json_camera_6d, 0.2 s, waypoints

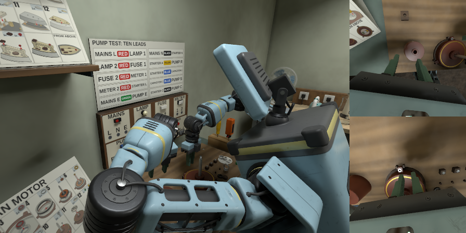R 78 235 991, -5 95 30, 62 -20 75, 19. L -63 204 719, -15 84 52, 84 -17 51, 45. Base. Camera 651, 1 -94 -33
{"right": {"position": [0.078, 0.235, 0.991], "rotation": [-0.779, -0.223, 0.585, 0.625, -0.202, 0.754], "gripper": 0.019}, "left": {"position": [-0.063, 0.204, 0.719], "rotation": [-0.520, -0.515, 0.682, 0.842, -0.172, 0.512], "gripper": 0.045}, "base": [0.000, 0.000, 0.000]}

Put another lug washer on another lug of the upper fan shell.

{"right": {"position": [0.129, 0.221, 1.020], "rotation": [-0.824, -0.194, 0.532, 0.565, -0.223, 0.794], "gripper": 0.019}, "left": {"position": [-0.063, 0.204, 0.719], "rotation": [-0.520, -0.515, 0.682, 0.841, -0.171, 0.513], "gripper": 0.045}, "base": [0.000, 0.000, 0.000]}
